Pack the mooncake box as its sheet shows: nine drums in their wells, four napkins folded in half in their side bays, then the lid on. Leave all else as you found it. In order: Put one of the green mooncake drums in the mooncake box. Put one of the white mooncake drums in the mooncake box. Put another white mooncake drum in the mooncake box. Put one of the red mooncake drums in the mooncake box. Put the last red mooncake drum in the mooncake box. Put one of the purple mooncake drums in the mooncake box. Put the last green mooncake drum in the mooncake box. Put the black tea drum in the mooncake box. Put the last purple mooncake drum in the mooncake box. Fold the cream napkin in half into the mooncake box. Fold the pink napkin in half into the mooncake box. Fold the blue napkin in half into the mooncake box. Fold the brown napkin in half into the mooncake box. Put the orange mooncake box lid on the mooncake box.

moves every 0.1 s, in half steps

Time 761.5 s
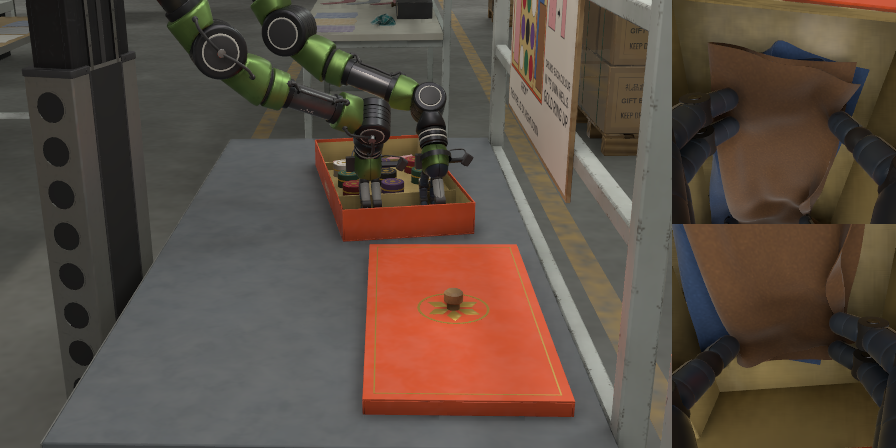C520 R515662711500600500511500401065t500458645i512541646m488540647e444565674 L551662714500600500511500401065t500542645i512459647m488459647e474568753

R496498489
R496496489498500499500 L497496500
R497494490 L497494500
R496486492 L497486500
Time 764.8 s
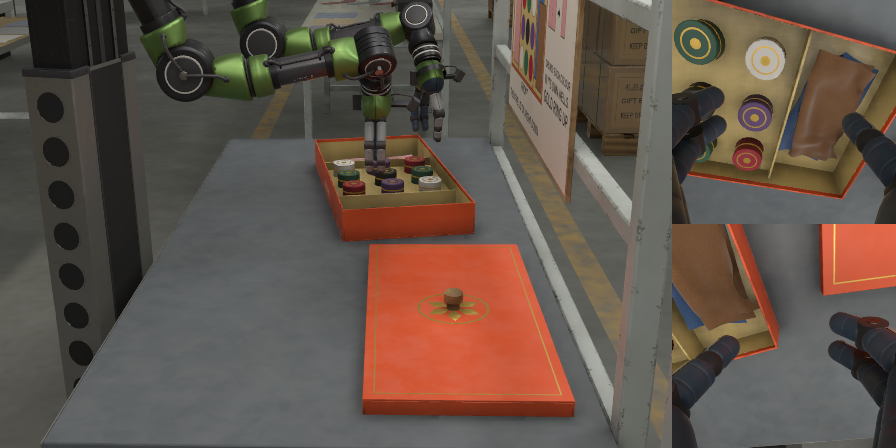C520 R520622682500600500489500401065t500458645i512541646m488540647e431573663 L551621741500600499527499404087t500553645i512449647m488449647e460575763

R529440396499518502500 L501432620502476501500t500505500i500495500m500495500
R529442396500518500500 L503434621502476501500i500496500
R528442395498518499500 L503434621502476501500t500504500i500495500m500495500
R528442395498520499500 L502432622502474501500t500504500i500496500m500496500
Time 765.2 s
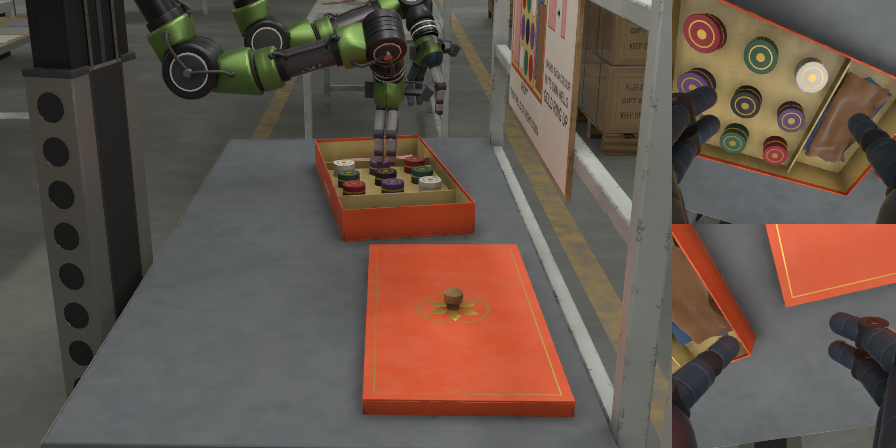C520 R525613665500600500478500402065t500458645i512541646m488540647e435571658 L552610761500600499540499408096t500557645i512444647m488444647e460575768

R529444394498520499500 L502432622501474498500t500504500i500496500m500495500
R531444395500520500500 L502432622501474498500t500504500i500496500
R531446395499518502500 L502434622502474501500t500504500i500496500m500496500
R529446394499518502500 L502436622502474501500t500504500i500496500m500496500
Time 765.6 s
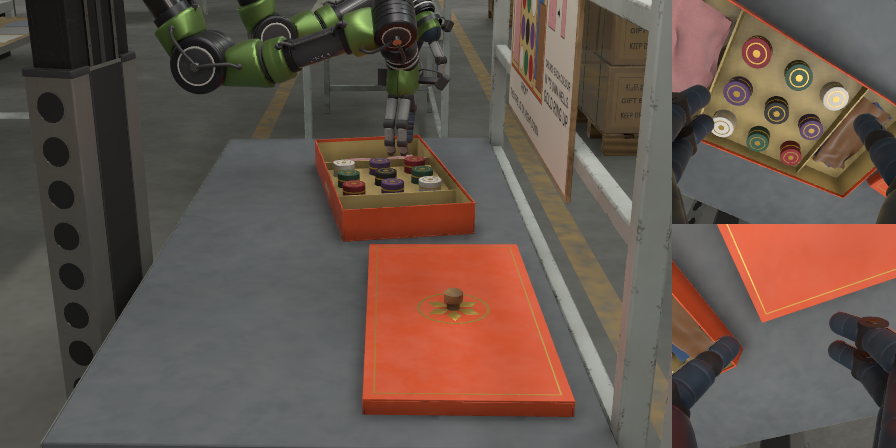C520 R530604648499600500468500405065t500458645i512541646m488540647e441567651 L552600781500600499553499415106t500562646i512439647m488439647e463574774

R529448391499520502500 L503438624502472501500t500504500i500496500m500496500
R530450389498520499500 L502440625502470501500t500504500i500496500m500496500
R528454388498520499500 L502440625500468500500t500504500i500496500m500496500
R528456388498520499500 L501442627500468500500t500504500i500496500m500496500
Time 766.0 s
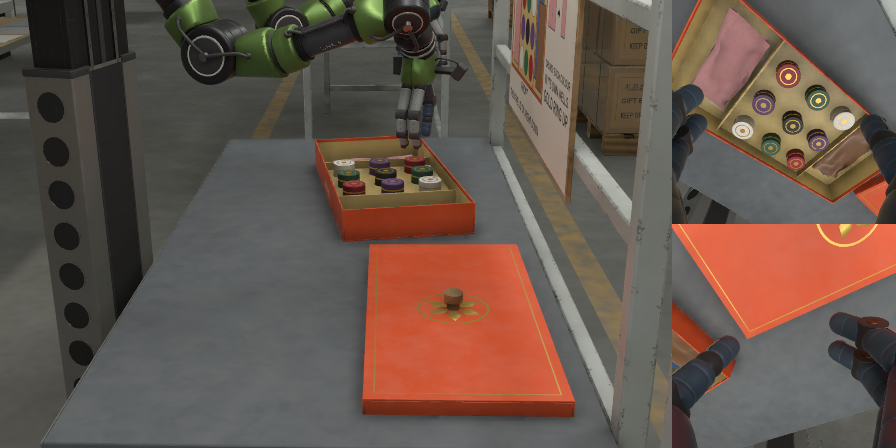C520 R535596631499600500458499409065t500458645i512541646m488540647e448561644 L553590801500600499566499425116t500567645i512434647m488434647e468570782

R528458385500522500500 L501444627500468500500t500504500i500496500m500496500
R529460384500522500500 L501444627503468500500t500504500i500496500m500496500
R529462384500522500500 L502446625503466500500t500503500i500497500m500497500
R528464388498520499500 L502448622502466501500t500504500i500496500m500496500
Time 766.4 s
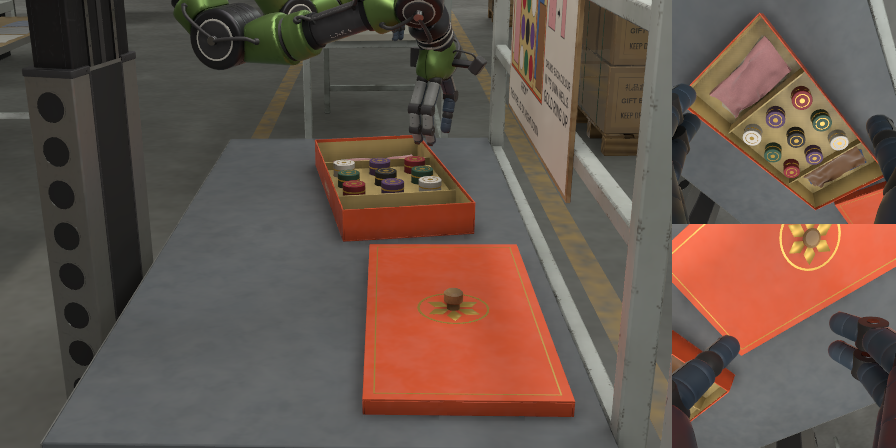C520 R540590612499600500447499415065t500458645i512541646m488540647e454554634 L554582822500600499579499439125t500572645i512429647m488429647e473566791

R524466397498520499500 L501452614500470500500
R521470407498518499500 L500458601500474500500t500503500i500497500
R517474425498514499500 L499464583501478498500t500501500i500499500m500499500
R513480437498512499500 L499470567501482498500t500501500
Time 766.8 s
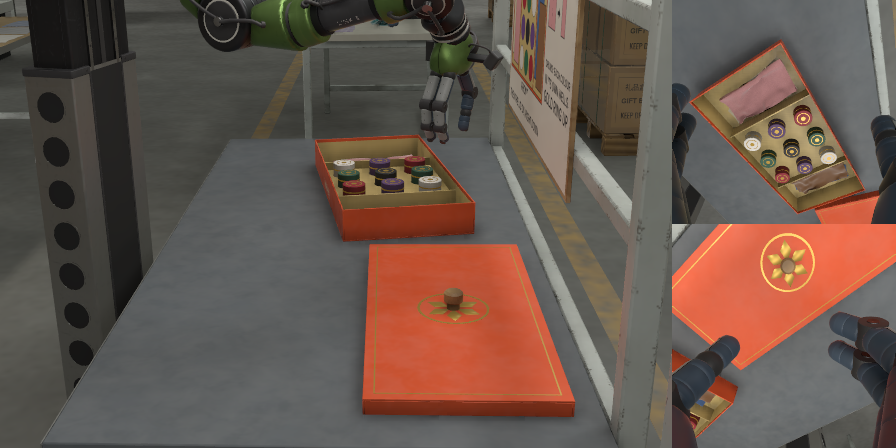C520 R544586598499600500439499421065t500458645i512541646m488540647e459545626 L555575838500600499587499451126t500575645i512426647m488426647e477560800

R510484455 L498476549501486498500
R506488466500506500500 L497484533502490501500
hold
L497494508
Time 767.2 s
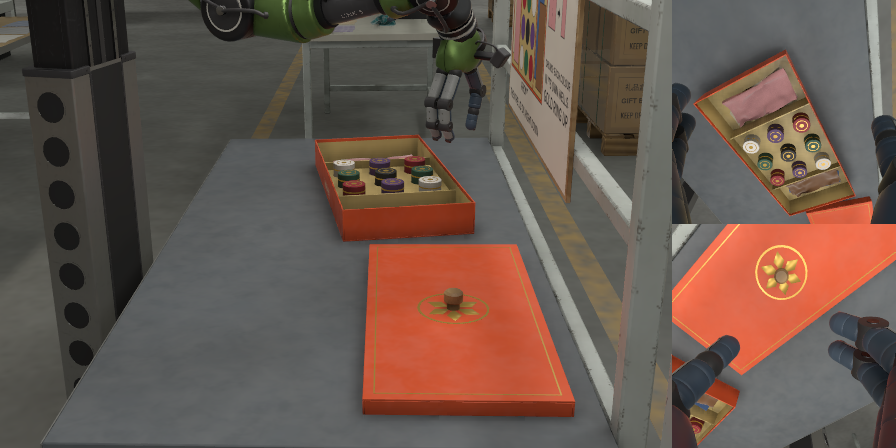C520 R546584593499600500437499423065t500458645i512541646m488540647e461540623 L555573843500600499590500456126t500575645i512426647m488426647e478557804

hold
R497498498
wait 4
L498498496
hold
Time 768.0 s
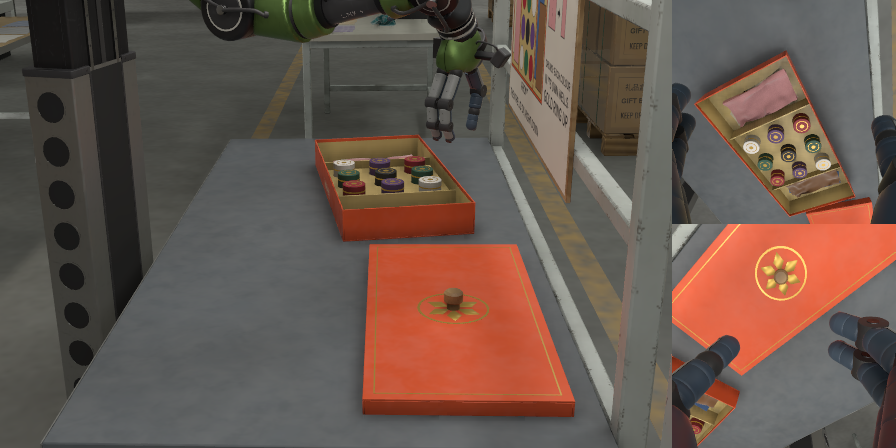C520 R546584593499600500437499423065t500458645i512541646m488540647e461540622 L555573843500600500590500456126t500575645i512426647m488426647e479557804

hold
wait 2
R496504499 L496502499
R496514499e501512498 L496512499e501514498
R496526499e501526498 L496524499e501528498
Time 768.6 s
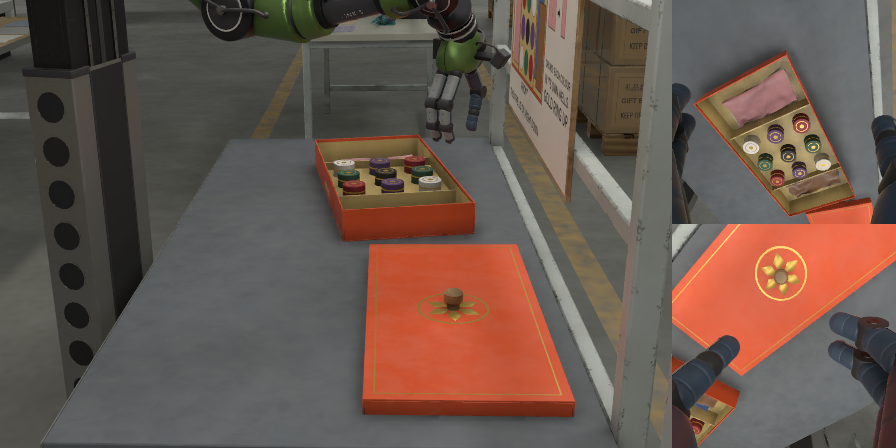C520 R546585593499600500437499423065t500458645i512541646m488540647e461540622 L555574843500600500590500456126t500575645i512426647m488426647e478558804

R497540500e503540500 L497538498e503542500
R498550499e503548500 L497550498e501552498
R498562499e501554498 L498562499e500558497
R497570498e500558500 L498568499e498562496
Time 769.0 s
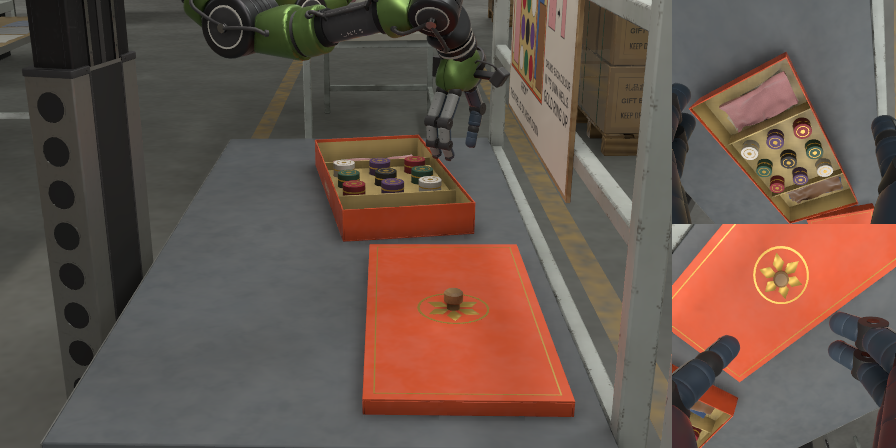C520 R546593593499600500437499423065t500458645i512541646m488540647e461548623 L555582843500600500590500456126t500575645i512426647m488426647e478565804

R496570499e500558500 L497568498e498562496
R496564499e501556498 L497562498e500560497
R496558499e501556498 L496558499e500558497
R496558499e503554500 L497556500e501558498
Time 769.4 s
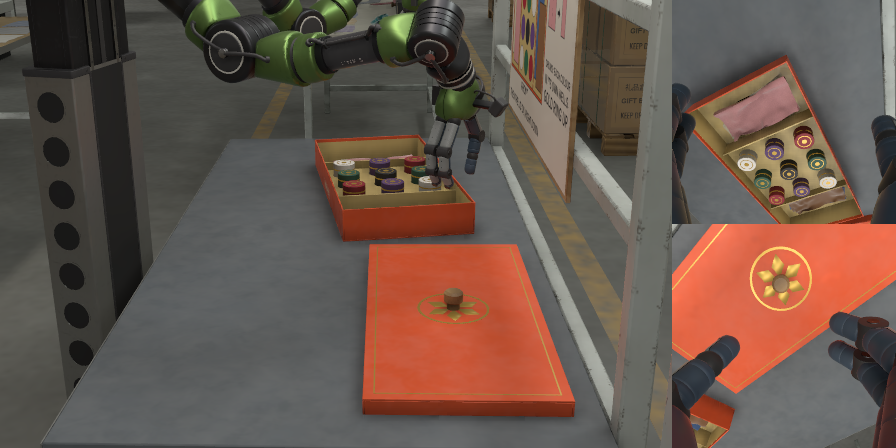C520 R546604593499600500437499423065t500458645i512541646m488540647e461558623 L555593843500600500590500456126t500575645i512426647m488426647e478575804

R497554500e503554500 L497554500e503556500
R497556500e503554500 L498554499e501558498
R498556499e503554500 L497554498e501558498
R497556498e501556498 L497556498e501558498
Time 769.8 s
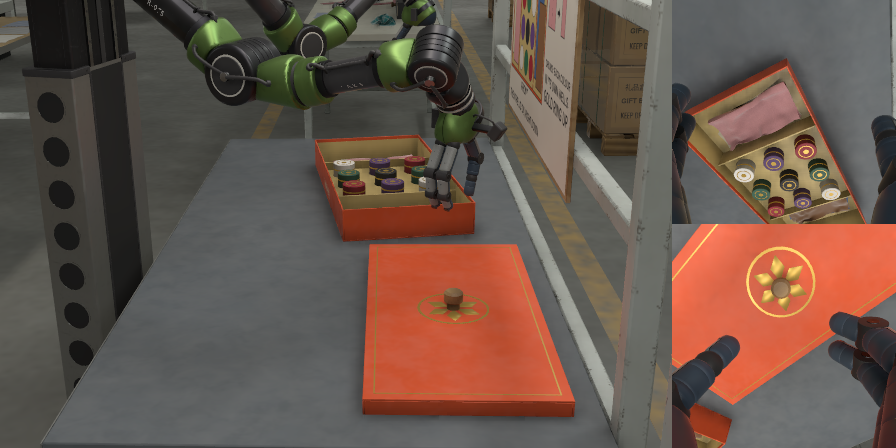C520 R546613593499600500437499423065t500458645i512541646m488540647e461567623 L555602843500600500590500456126t500575645i512426647m488426647e478585804

R497556498e501556498 L497556498e501558498
R496558499e501556498 L497558498e501560498
R497558500e501556498 L498556499e501558498
R497558500e501556498 L497556500e501558498
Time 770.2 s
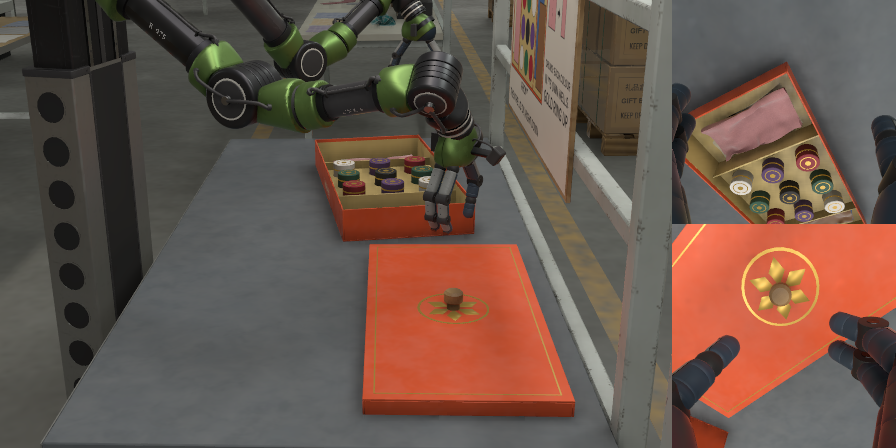C520 R546622593499600500437499423065t500458645i512541646m488540647e461577623 L555611843500600500590500456126t500575645i512426647m488426647e478594804

R498556499e503556500 L497556500e500558500
R498558499e501556498 L497558500e500560500
R497560498e501558498 L497558498e501560498
R496558499e501558498 L497554498e501560498
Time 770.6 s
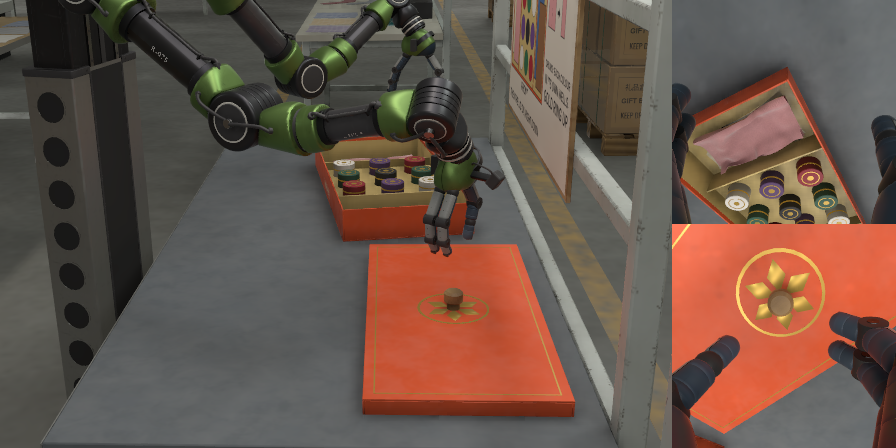C520 R546632593499600500437499423065t500458645i512541646m488540647e461587623 L555621843500600500590500456126t500575645i512426647m488426647e478604804

R496548499e501556498 L497546498e504556501
R497536500e503544500 L498534499e504544501
R498522499e503528500 L498522499e504528501
R498510499e503510500
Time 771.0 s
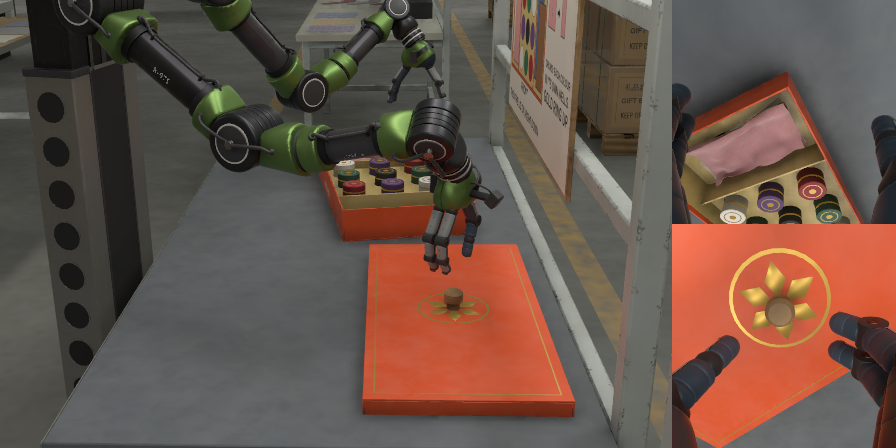C520 R546639593499600500437499423065t500458645i512541646m488540647e461595622 L555628843500600500590500456126t500575645i512426647m488426647e479612804

Re501500498
hold
hold
R497506500t500501500
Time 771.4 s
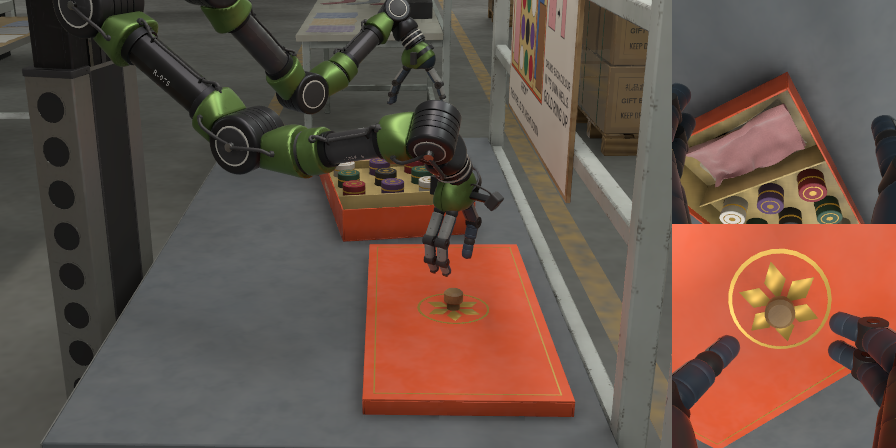C520 R546639593499600500437499423065t500458645i512541646m488540647e461595622 L555628843500600500590500456126t500575645i512426647m488426647e479612804

R497512500501500498500t500503500i500497500m500497500
R499524502t500506500i500496500m500496500
R499536502t500503500i500497500m500497500
R500546503t500504500i500497500m500496500
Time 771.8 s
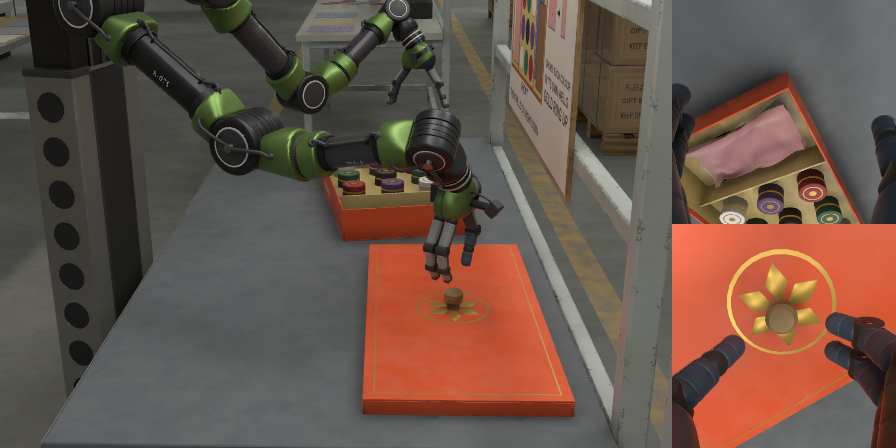C520 R546643593499600500437500423058t500462645i512538646m488538647e461596623 L555628843500600500590500456126t500575645i512426647m488426647e479612804

R500550503500500497500t500512498i500491499m500490499
R500548503t500502500i500499500m500499500
R499544502t500509499i500493500m500493499
R497538500t500498501i500499501m500499500
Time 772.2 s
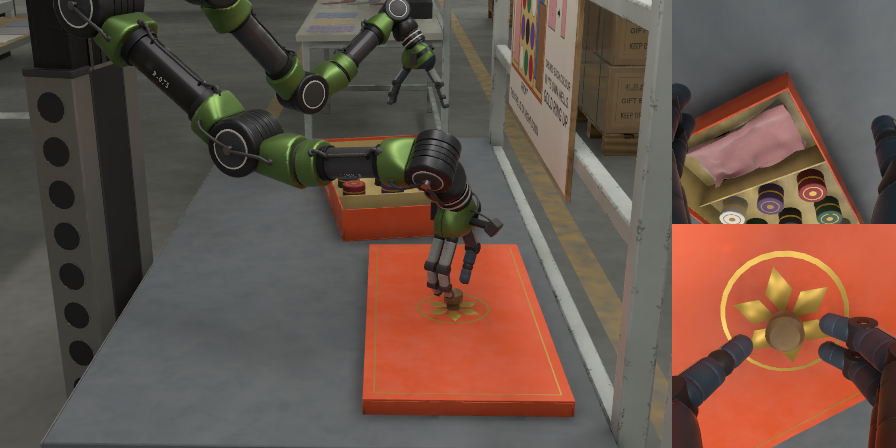C520 R547651594500600500437500423045t500470645i512532646m488532646e460597623 L555628843500600500590500456126t500575645i512426647m488426647e479612804

R498532499t500500501i500497500
R498524499
R498516499
hold
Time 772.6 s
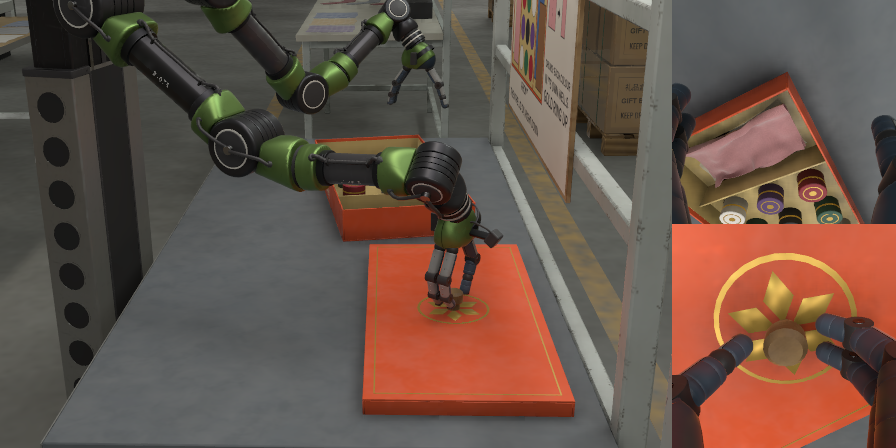C520 R547655593500600500437500423045t500468646i512531646m488531646e460597623 L555628843500600500590500456126t500575645i512426647m488426647e479612804

hold
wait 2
Rt500505499i500496500m500496500
hold
Rt500505500i500496501m500496501
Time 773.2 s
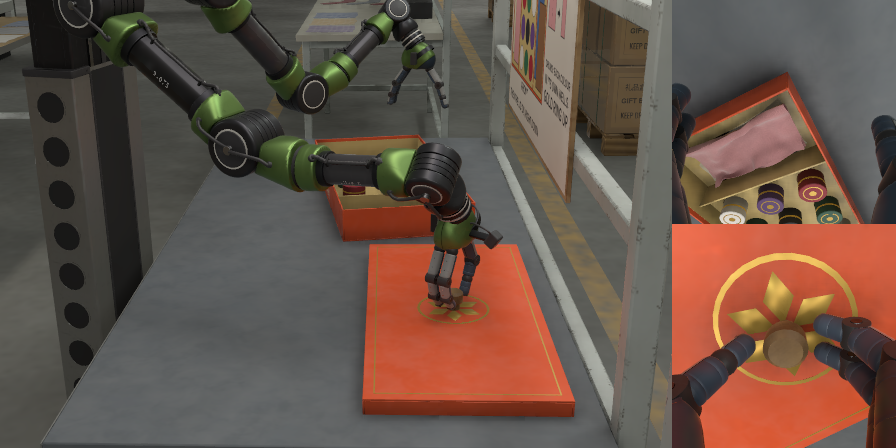C520 R547656593500600500437500423040t500471645i512528646m488529646e460597623 L555628843500600500590500456126t500575645i512426647m488426647e479612804

Rt500504500i500496500m500496500
Rt500504500i500496500m500495500
Rt500505500i500495500m500495500
Rt500505500i500495500m500495500
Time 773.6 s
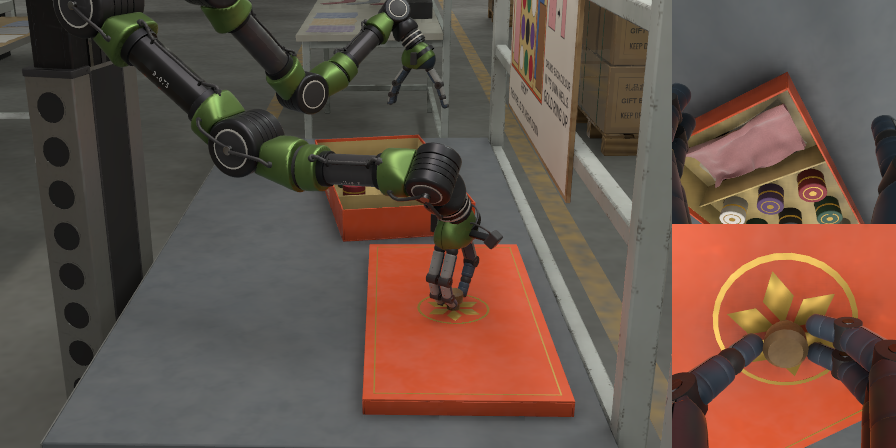C520 R547656593500600500437500423029t500477645i512523647m488523647e460597623 L555628843500600500590500456126t500575645i512426647m488426647e479612804

Rt500504500i500495500m500495500
Rt500499500i500495500m500495500
Ri500495500m500499500
Rt500501500i500499500
Rt500512497i500494498m500493498
Rt500521492i500488495m500486495
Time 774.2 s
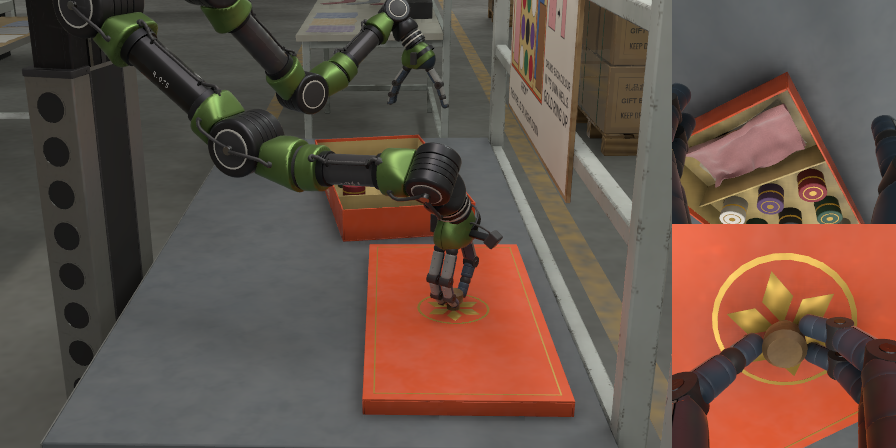C520 R547655593500600500437500423025t500478646i512519647m488521647e460597623 L555628843500600500590500456126t500575645i512426647m488426647e479613804

Rm500485495
Ri500487495m500485495
L496496499
hold
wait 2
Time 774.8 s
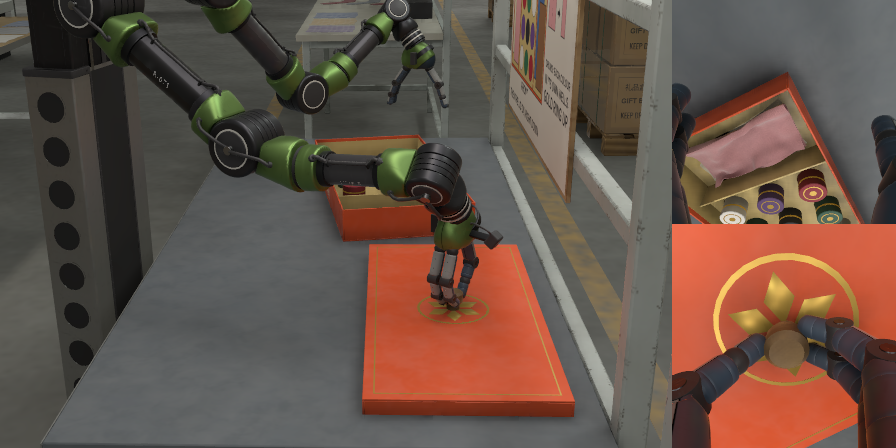C520 R547656594500600500437500423022t500480645i512518646m488520647e460597623 L555628843500600500590500456126t500575645i512426647m488426647e479613804

hold
R496496499
R496494499
R496492499
R497486500
R497480500
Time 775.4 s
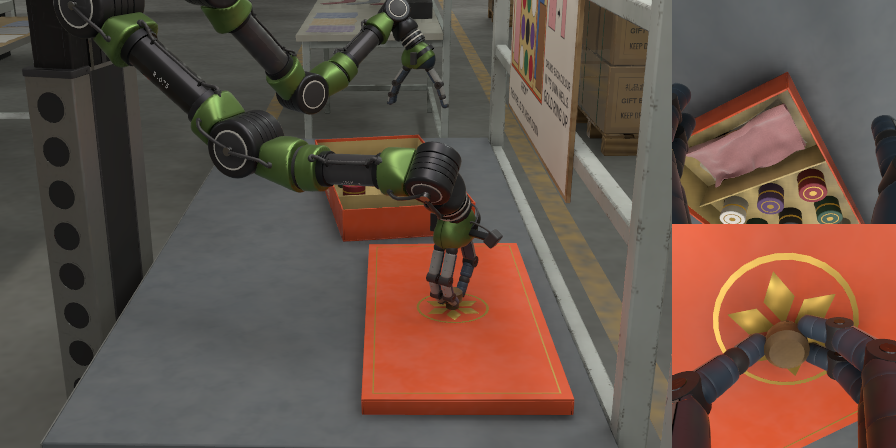C520 R547655593500600500437500423022t500480645i512518646m488521647e460597623 L555628843500600500590500456126t500575645i512426647m488426647e479613804

R497474500t500518493i500486495m500483494
R494468501t500517494i500487496m500484495
R494460501t500519493i500485495m500482494
R490454503502500501500t500521491i500483494m500480493
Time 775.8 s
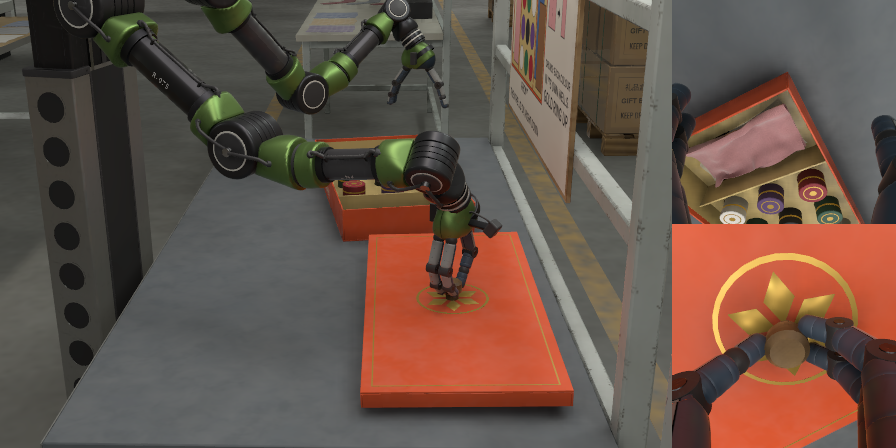C520 R546650594500600500437500423022t500480645i512518646m488521647e460598623 L555628843500600500590500456126t500575645i512426647m488426647e479613804

R489448504t500524489i500481492m500478491
R488446503
R488446503
R488446503t500523490
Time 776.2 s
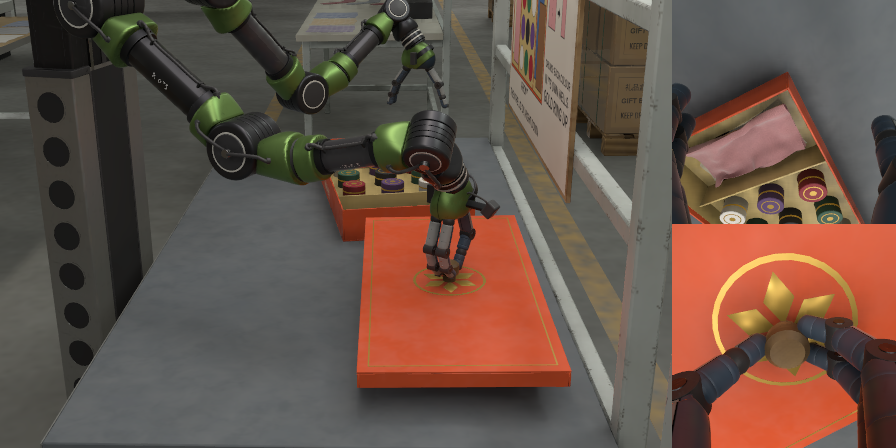C520 R545642594500600500437500423022t500480644i512518646m488520647e459598624 L555628843500600500590500456126t500575645i512426647m488426647e479613804

R488446503
R489450504
R489456504
R490466503
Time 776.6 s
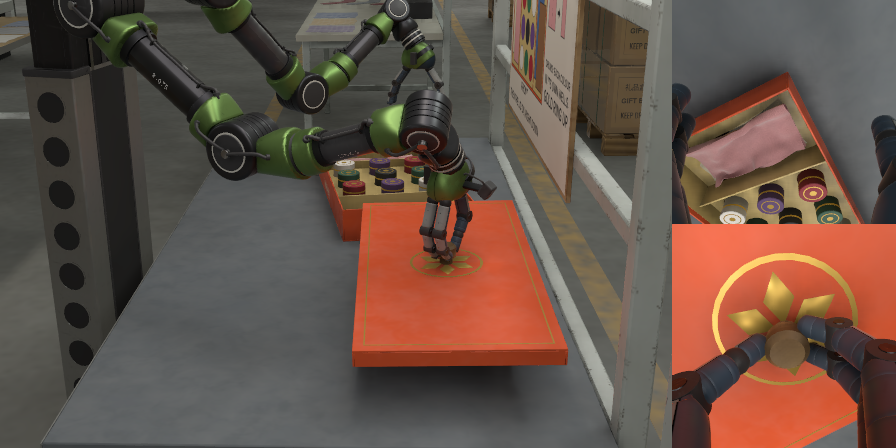C520 R543635595500600500437500423022t500480644i512518646m488520647e459598624 L555628843500600500590500456126t500575645i512426647m488426647e479613804

R493474502
hold
hold
hold
hold
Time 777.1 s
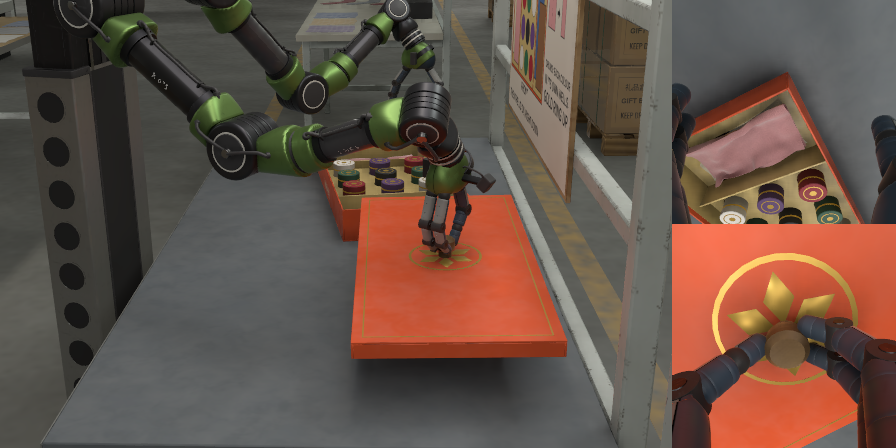C520 R543633595500600500437500423022t500480644i512518646m488520647e459598623 L555628843500600500590500456126t500575645i512426647m488426647e479613804

R496496502
R497496508
R495496516
R496496525
R494496534
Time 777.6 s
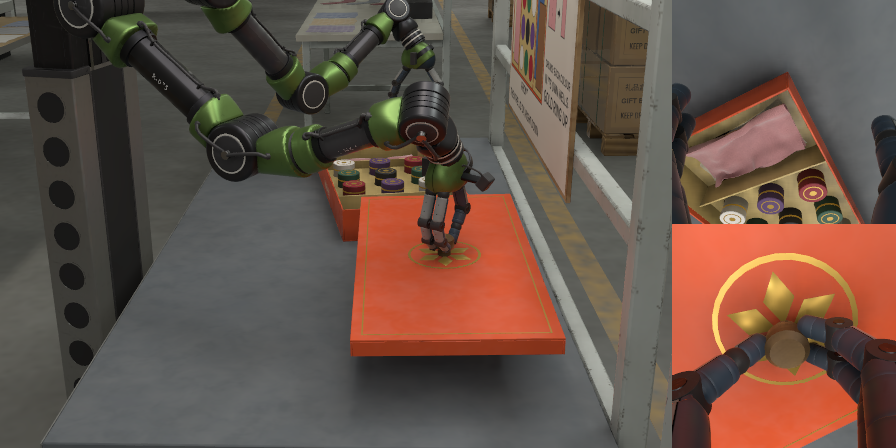C520 R543633597500600500437500423022t500480644i512518646m488520647e459599625 L555628843500600500590500456126t500575645i512426647m488426647e479613804

R494494544499498502500
R494494554
R494494564499498502500
R494496574499498502500
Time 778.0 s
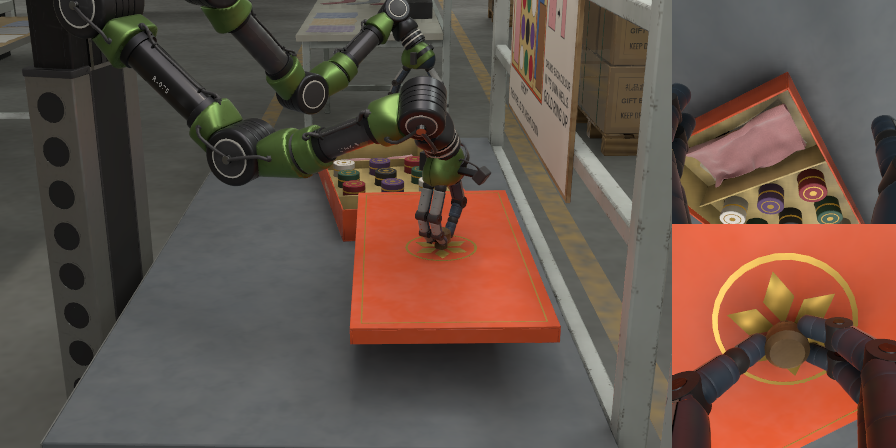C520 R542632605499600500437499422022t500480644i512518646m488520647e458603629 L555628843500600500590500456126t500575645i512426647m488426647e479613804

R492494582499498502500
R490496591
R491494597499496502500
R490496601
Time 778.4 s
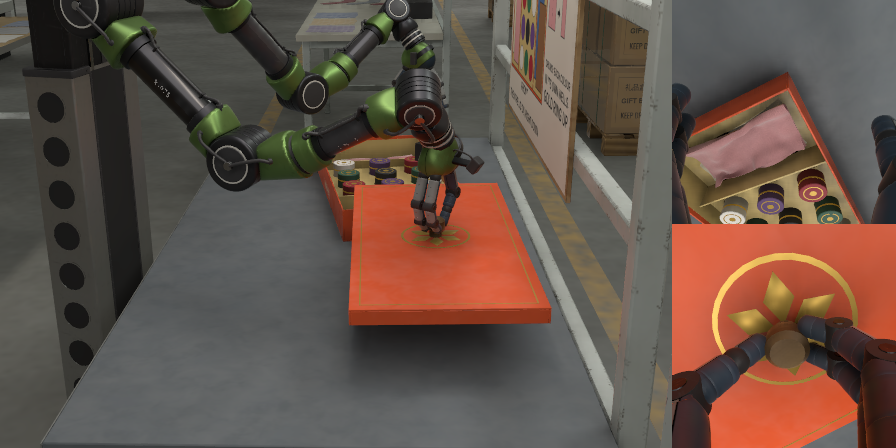C520 R542632619498600499438498421022t500480644i512518646m488520647e457607636 L555628843500600500590500456126t500575645i512426647m488426647e479613804

R489496605500496503500
R488496607
R489496610500496503500
R487496611
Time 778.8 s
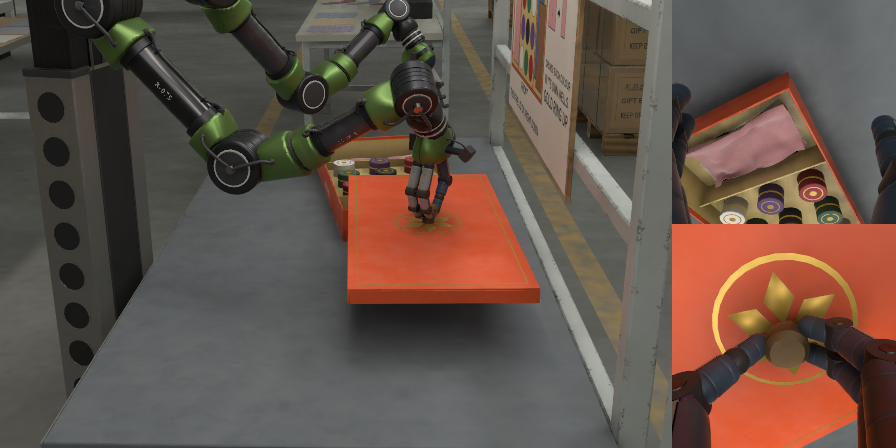C520 R540632637497600498440497420021t500480644i512518646m488520647e455611644 L555628843500600500590500456126t500575645i512426647m488426647e479613804

R488496614500496500500
R488496617
R488496617500496500500
R487496619500496500500
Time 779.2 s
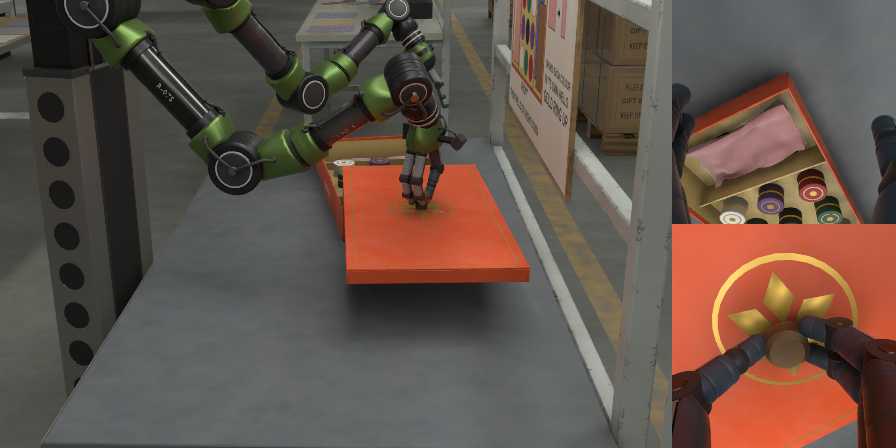C520 R539632655497600498441496419021t500480644i512518646m488520647e454614653 L555628843500600500590500456126t500575645i512426647m488426647e479613804

R487496619
R487496619501496498500
R487496619
R487496619503496500500
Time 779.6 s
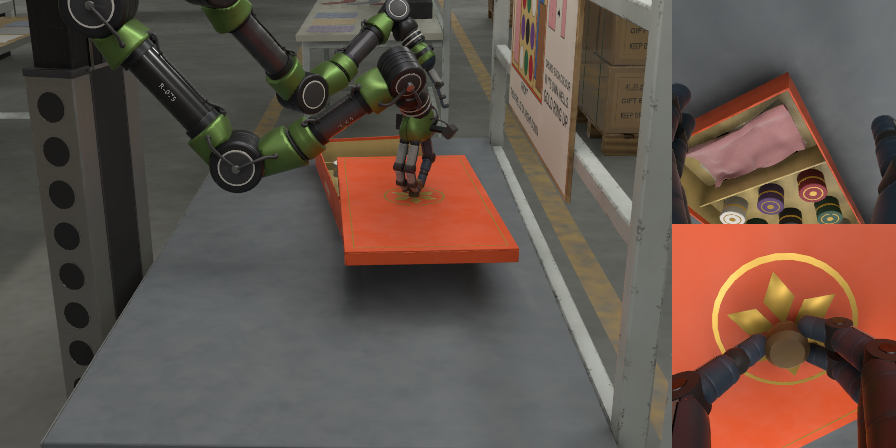C520 R537632675497600498443496418021t500480644i512518646m488520647e452616661 L555628843500600500590500456126t500575645i512426647m488426647e479613804

R488496617500496500500
R488496617500496500500
R486496616500496500500
R486496616501496498500
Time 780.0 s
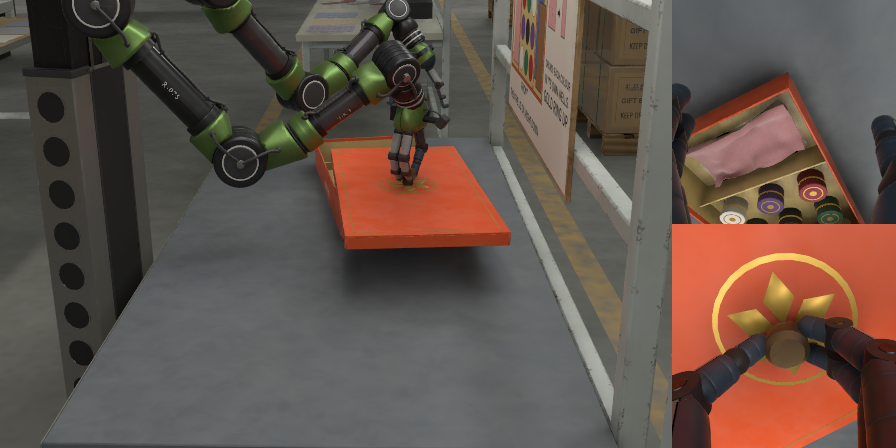C520 R536632694497600498445496417021t500480644i512518646m488520647e452615670 L555628843500600500590500456126t500575645i512426647m488426647e479613804

R485496615501496498500
R486496613501496498500
R486498610502496501500
R488498607502496501500
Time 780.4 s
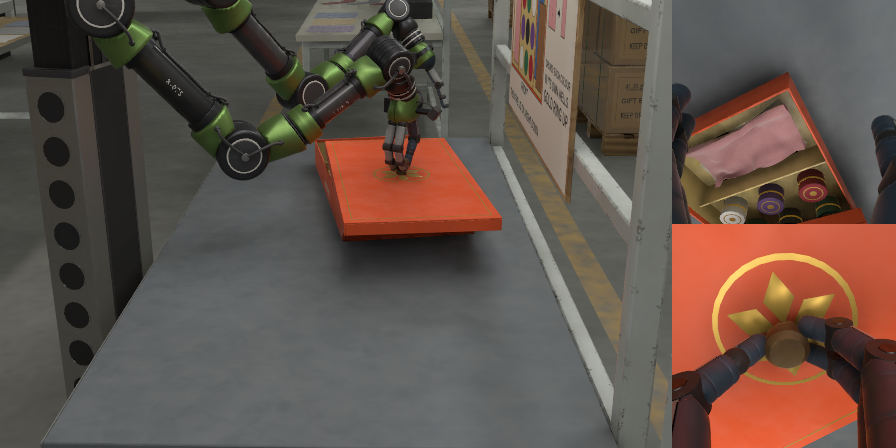C520 R534632712497600498447496416021t500480644i512518646m488520647e452614677 L555628843500600500590500456126t500575645i512426647m488426647e479613804

R488496604
R487496601
R486496600501498498500
R487496599501496498500
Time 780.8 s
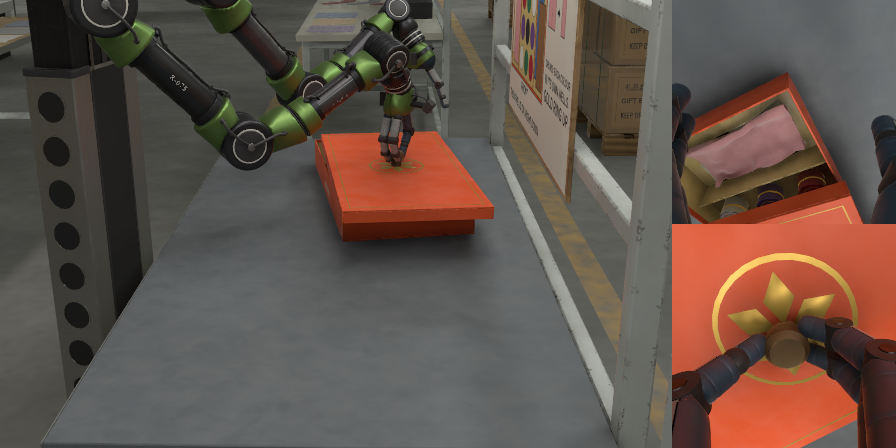C520 R533632729496600498448497415021t500480644i512518646m488520647e452612685 L555628843500600500590500456126t500575645i512426647m488426647e479613804

R487498596
R489498593
R489498590500498500500
R488500584500498500500t500522491m500477490
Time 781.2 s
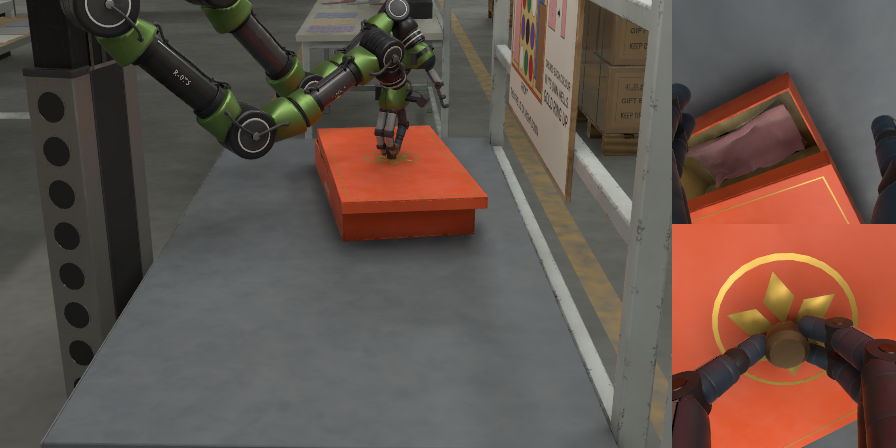C520 R531633744497600498449496414021t500480644i512518646m488520647e453608693 L555628843500600500590500456126t500575645i512426647m488426647e479613804

R489498580
R489500570501498498500
R491500564501498498500
R490502555
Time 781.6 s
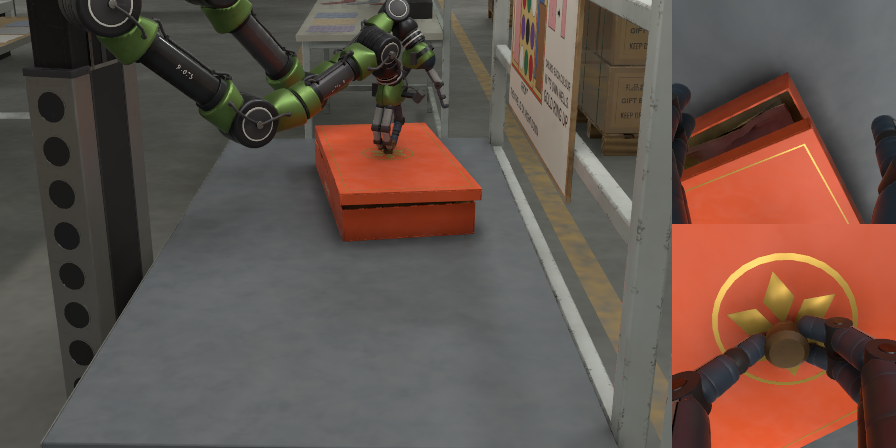C520 R530633757497600498450496413021t500480645i512518646m488520647e453604699 L555628843500600500590500456126t500575645i512426647m488426647e479613804

R492502547
R494502538
R495502526
R497500518
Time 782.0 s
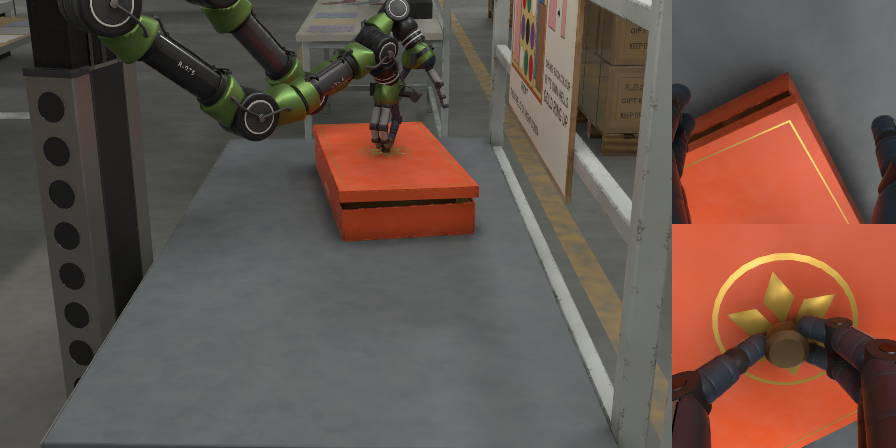C520 R529634764497600498451496413021t500480645i512518646m488520647e454602702 L555628843500600500590500456126t500575645i512426647m488426647e479613804

R496500512
hold
R496498505
hold
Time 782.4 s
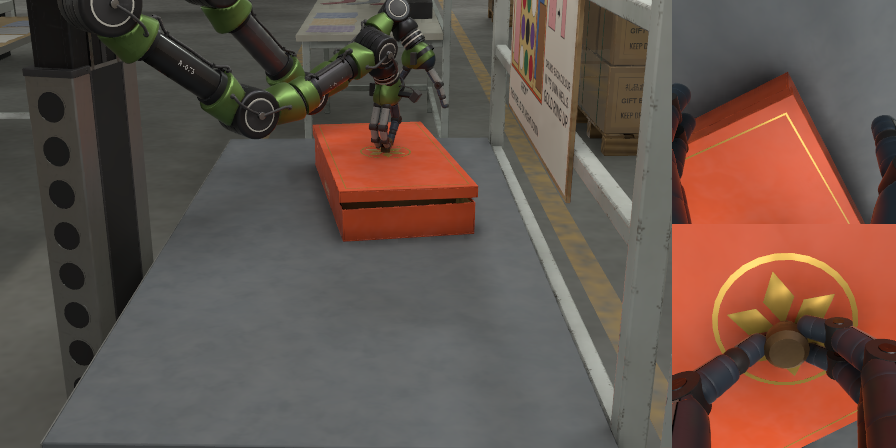C520 R529635765497600498451497413021t500480645i512518646m488520647e454601703 L555628843500600500590500456126t500575645i512426647m488426647e479613804

hold
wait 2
R496498499
R496500499
R497502498
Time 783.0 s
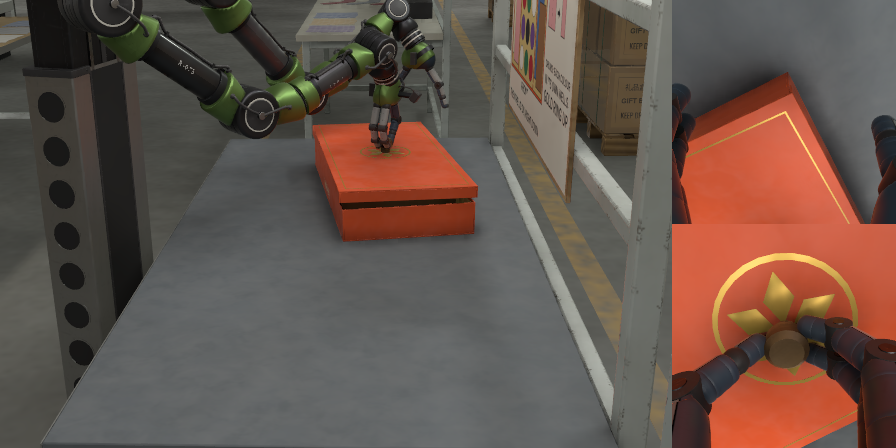C520 R529635766497600498451497413021t500480645i512518646m488520647e453601703 L555628843500600500590500456126t500575645i512426647m488426647e479613804

R497502498
R497502498501498498500
R497502498
R497504498
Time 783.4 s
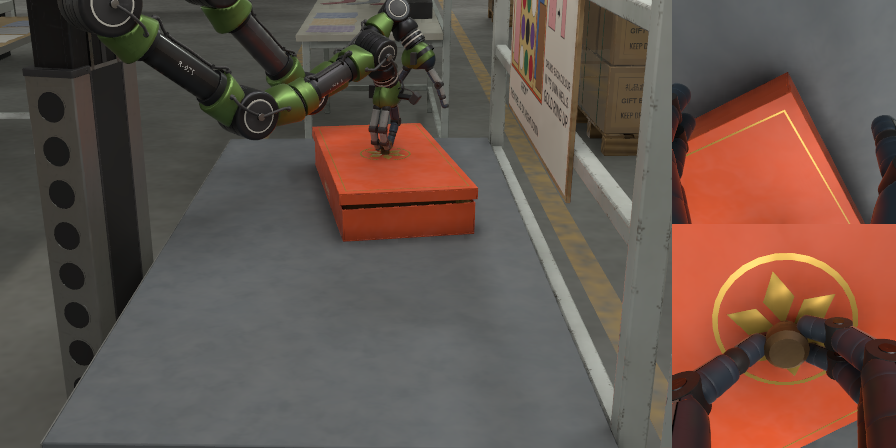C520 R529636766497600498451497413021t500480645i512518646m488520647e453602703 L555628843500600500590500456126t500575645i512426647m488426647e479613804

R497504498501500498500
hold
R497500498
R498500499
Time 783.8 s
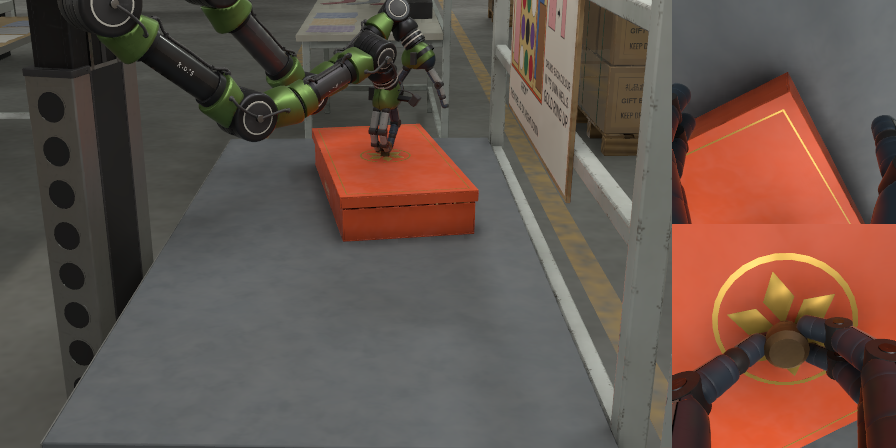C520 R529637765498600499451498413021t500480645i512518646m488520647e453603702 L555628843500600500590500456126t500575645i512426647m488426647e479613804

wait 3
R496496499
hold
R496498499
hold
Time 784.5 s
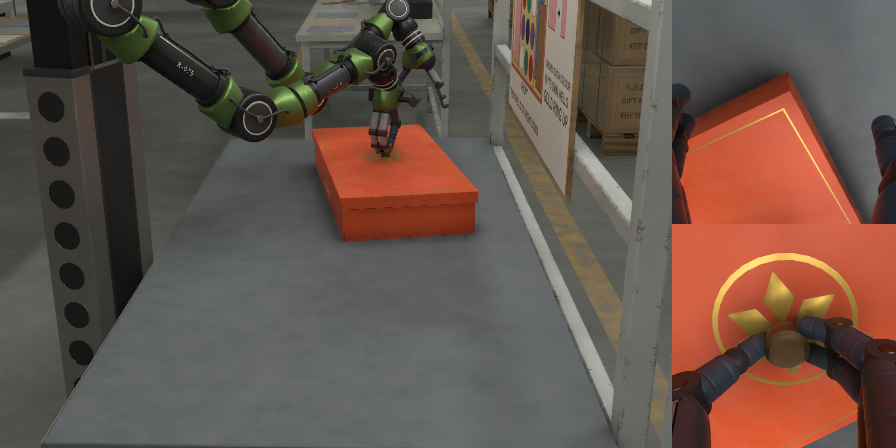C520 R529638766498600499451498413021t500480645i512518646m488520647e453603702 L555628843500600500590500456126t500575645i512426647m488426647e479613804

R497502498
R497502498
R497504498
R498504499
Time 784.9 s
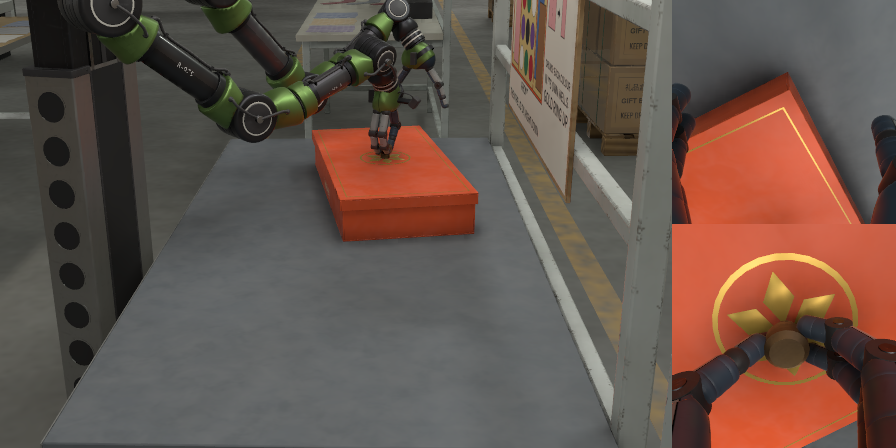C520 R529639766498600499451498413021t500480645i512518646m488520647e452603702 L555628843500600500590500456126t500575645i512426647m488426647e479613804

R498506499
R497506500
R496504499
R496504499
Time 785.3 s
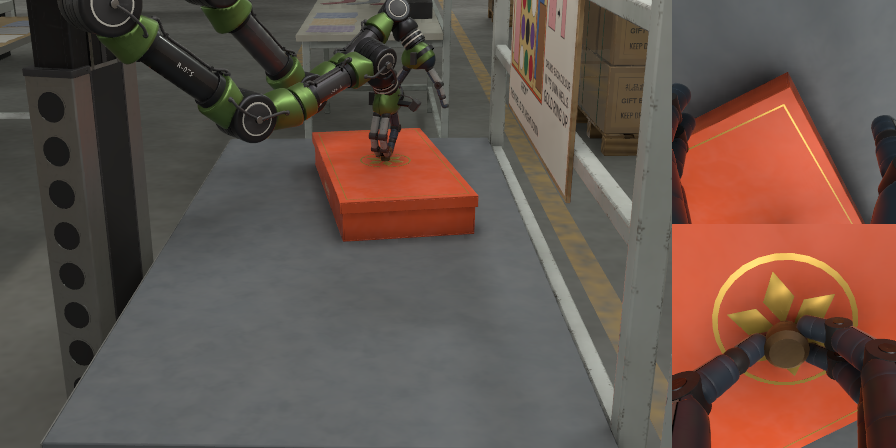C520 R529640766498600499451498413021t500480645i512518646m488520647e452603702 L555628843500600500590500456126t500575645i512426647m488426647e479613804

R497504498
R498504499
R498506499
R498506499
